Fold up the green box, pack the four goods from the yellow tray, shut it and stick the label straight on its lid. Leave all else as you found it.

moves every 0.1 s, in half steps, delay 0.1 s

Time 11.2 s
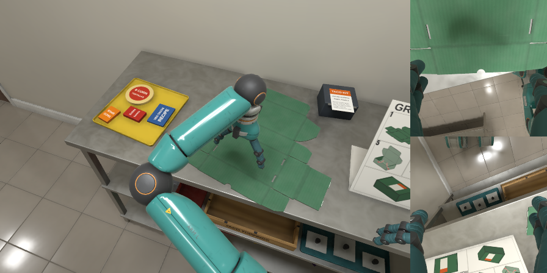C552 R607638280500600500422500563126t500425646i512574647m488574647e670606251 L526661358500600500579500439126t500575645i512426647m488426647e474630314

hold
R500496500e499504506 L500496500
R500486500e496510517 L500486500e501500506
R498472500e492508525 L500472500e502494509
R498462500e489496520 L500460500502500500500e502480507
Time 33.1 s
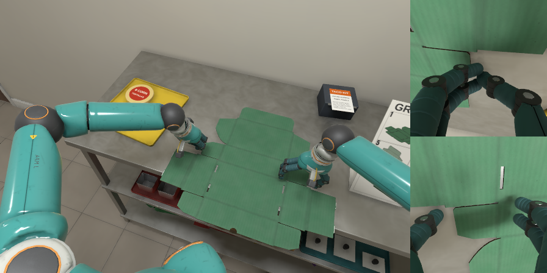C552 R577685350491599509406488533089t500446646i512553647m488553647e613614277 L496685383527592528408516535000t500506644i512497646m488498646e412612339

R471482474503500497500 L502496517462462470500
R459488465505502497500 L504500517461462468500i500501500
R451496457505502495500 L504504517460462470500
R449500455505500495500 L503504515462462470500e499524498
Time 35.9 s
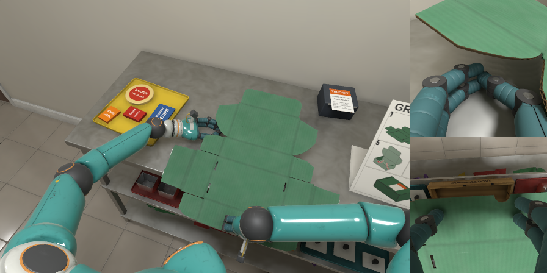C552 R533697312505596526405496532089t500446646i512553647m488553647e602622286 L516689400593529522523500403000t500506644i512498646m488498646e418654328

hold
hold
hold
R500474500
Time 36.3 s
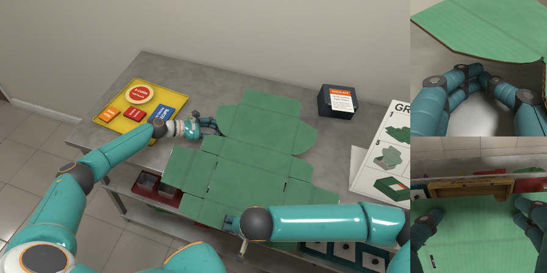C552 R533696312505596526405496532090t500446646i512553647m488553647e602622286 L517689400593529522523500403000t500506644i512498646m488498646e419654329

R501448502
R504440509
R507450522502500499500
R513466555507500496500
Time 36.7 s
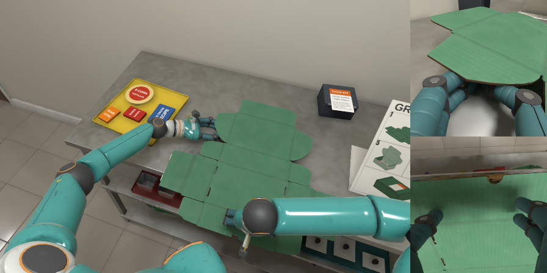C552 R534687313505596526405496532090t500446646i512553647m488553647e603616286 L517689400593529522523500403000t500506644i512498646m488498646e419654329

R523480584512500495500e497474503 Lt500495498i500504498m500504498
R528486597514500495500 Lt500487493i500510494m500510494
R528488597514500495500
R525498584512500495500 Lt500488494
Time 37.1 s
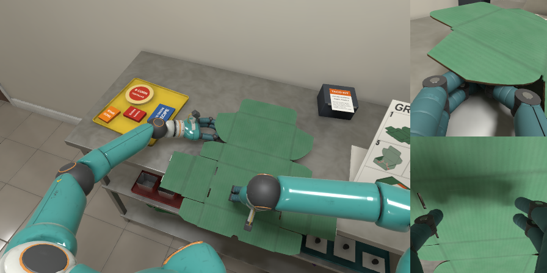C552 R539682331508594534405497532090t500446646i512553647m488553647e603611287 L517689400593529522523500403000t500504643i512499645m488499645e419654329

R519510566509498496500 Li500509496m500509496
R514528545507498498500
R508542525
R502542509
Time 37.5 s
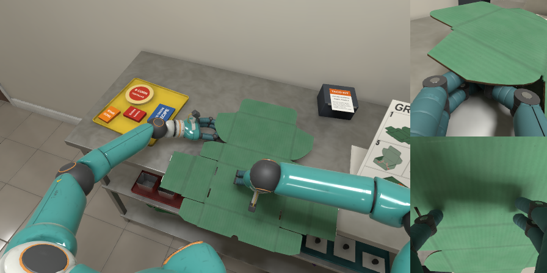C552 R543686344510591539405498531090t500446646i512553647m488553647e601612288 L517689400593529522523500403000t500504643i512499645m488499645e419654329

R500534502
R502528500 Lt500486493i500512494m500511494
R502522499t500501500 Lt500483490i500514492m500514492
Ri500502501 Lt500481488i500516491m500516491
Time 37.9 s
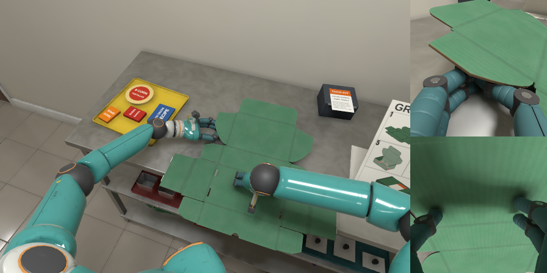C552 R543689345509591540405496530090t500445645i512551646m488553647e601616288 L517689400593529522523501403000t500503643i512499645m488499645e419654328

Ri500503501 Lt500478486i500518489m500518489
Lt500476483i500520487m500520487
L502488492507502496500t500477484i500520488
Rt500502501 L502470474525504490500t500483488i500515491m500515491
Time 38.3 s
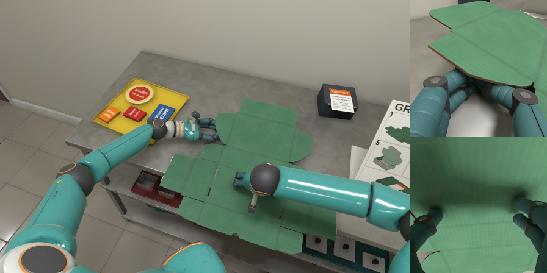C552 R543689345509591540405496530090t500445645i512552646m488553647e601616288 L517689399593529522523501403000t500501642i512501644m488501644e419654328

Ri500504502 L502458459539508483500t500490493i500509495m500509495
L503454462548512481500t500483488i500515491m500515491e487546462
L506456466552516482500t500478484i500520488m500520488e506544466
Ri500505501 L508458469556518483500i500521487e519540472
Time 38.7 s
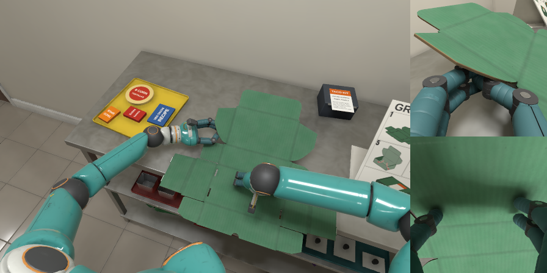C552 R543689345509591540405496530090t500445646i512551646m488553647e601616288 L516680393597511522519527406000t500500641i512500644m488500644e415662322

L508464469556518483500e526534478
Rt500503500 L506468468557520487500
Ri500506501 L504472466555520493500
L503474464556522499500
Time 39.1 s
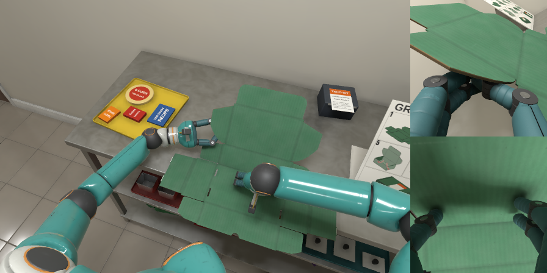C552 R543689345509591540405496530090t500446646i512552646m488553647e601616287 L516672386599493510512561421000t500500641i512501644m488502644e419668317

L499480461557522504500
L499484461558520508500
Ri500506501 L497488460559518510500e480486505
L498490458559516512500
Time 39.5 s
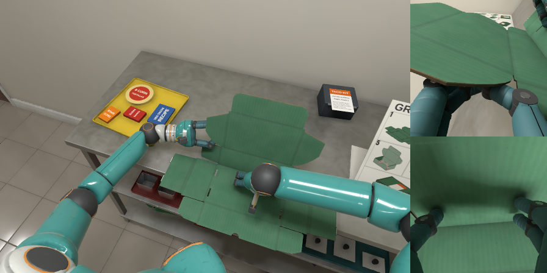C552 R543689345509591540405496530089t500446645i512552647m488553647e602616287 L516668378600495494501587452000t500500641i512501644m488502644e420668318

L496494458557512510500
L496498458556508507500
L498502467544506505500
Rt500501501 L500502484524504502500
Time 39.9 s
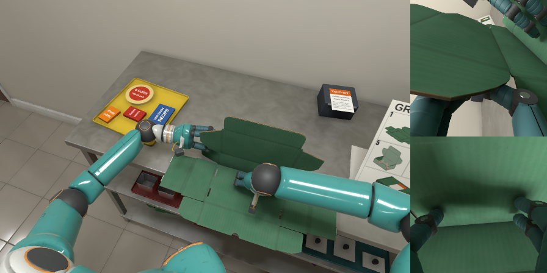C552 R543689345509591540405496530089t500446645i512553647m488553647e602616287 L514666369599506487493599491000t500500641i512501644m488502644e414667317

Ri500506500 L501504506494500499500
L498508533462496495500
Ri500507500 L495512552440492492500
Rt500501500 L492514560433488490500e521496513
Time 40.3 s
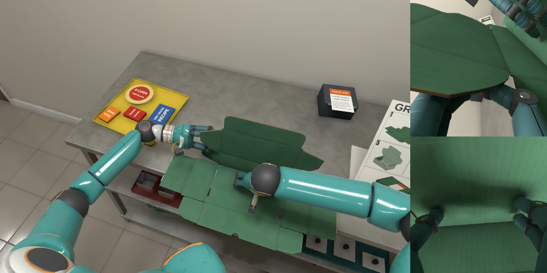C552 R543689345509591540405496530089t500446646i512553647m488553647e601616287 L514667371599502487495598479000t500500641i512501644m488502643e414667317

L485516562435482495500
L478522567437474503500
L470526563452474511500t500480486i500518489m500517489
L462528555478484523500t500485491i500514493m500513493
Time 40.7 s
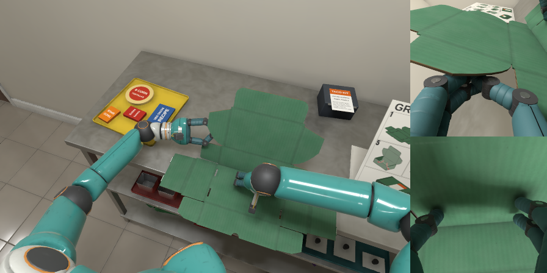C552 R543689345509591540405496530089t500446646i512553647m488553647e601616287 L511671385600499502502578437000t500500641i512502643m488502643e416666319

L459526541506496534500t500482488i500516491m500515491
Ri500507500 L455524532528508544500t500479485i500518489m500517489
L457524523540516547500t500478484i500520488m500519488
Rt500501500 L463522518544520548500i500519488e479444528
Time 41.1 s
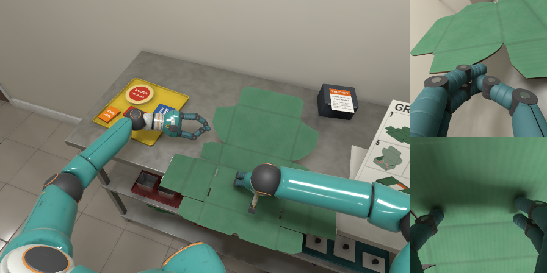C552 R543689345509591540405496530089t500446646i512553647m488553647e601616287 L502676393597525504481581445000t500500641i512502644m488502644e412658323

Rt500500501 L473524510543524543500e489452526
Rt500499500 L480524505545534536500t500480485i500518489m500517489e508464525
Rt500499500 L489522502545542527500t500485490i500513493m500512493e523472524
L497524497543546525500t500491494i500508496m500507496
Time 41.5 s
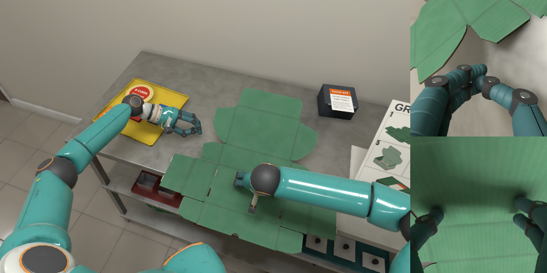C552 R543689345509591540405496530089t500446646i512553646m488553647e601616288 L496682394586551498450584481000t500500641i512502644m488502643e410648329

Ri500508500 L499522494543546525500t500497497i500503498m500503498
L500522492543546527500t500502500i500499500m500498501
L499518494536536521500t500506502i500495502m500495502
L500510498518518511500t500506502
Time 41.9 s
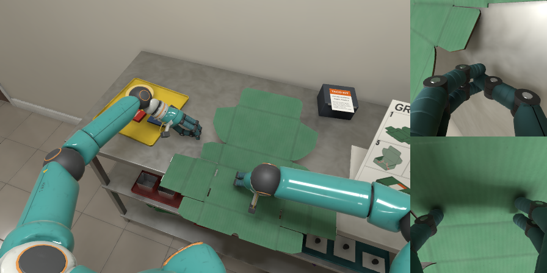C552 R543689345509591540405496530089t500446645i512553646m488553647e601616287 L496686392573567490437573527000t500502641i512500645m488500645e415643333

L500506502505506503500m500496502
Ri500508500
Lm500496502
L510502502t500505501i500496501
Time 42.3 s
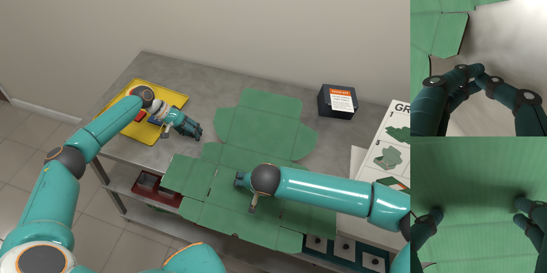C552 R543689345509591540405496530089t500446645i512553646m488553647e601616287 L496687392571570490437570534000t500504642i512499645m488499645e416642334

L529502501
Ri500509500 L544502498i500496502
L544500496m500497501
L526494486500500500500t500497499i500502499m500502498
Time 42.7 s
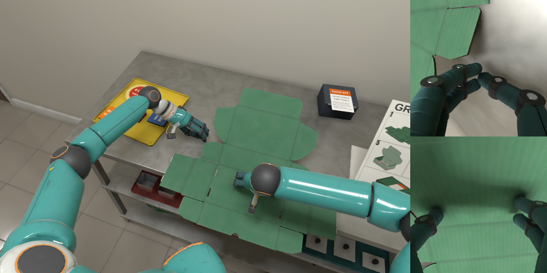C552 R543689345509591540405496530089t500446645i512553646m488553647e601616287 L502687391571570490437570534000t500508642i512496646m488496647e419643334

L496484466504500499500t500484493i500513493m500513493
L479476450511500497500t500474484i500522487m500522487
L482478438518502494500i500520488e414500463
L500486432526502494500t500485490i500514492m500514492
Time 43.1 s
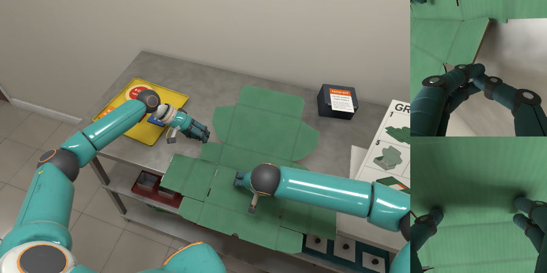C552 R543689345509591540405496530090t500446645i512553646m488553647e601616287 L501682384572569495438568538000t500501640i512501644m488501644e412643332

L519490432530500495500t500492495i500508496m500508496
L538498435531496501500t500498498i500502499m500503498
L550494448533492508500t500503501i500498501m500498501
L560498457535488515500t500507503i500495502m500495502
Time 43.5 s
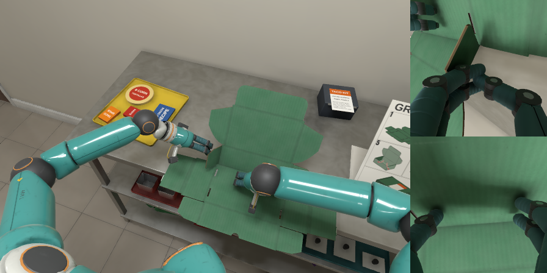C552 R543689345509591540405496530090t500446645i512553646m488553647e601616287 L506680370573568511437559551000t500502640i512500644m488500644e399643326

Rt500499501 L565504469536482519500i500495502
L565512485532480520500m500496502
L560524500521484515500t500505502
Ri500510500 L546528507512490509500
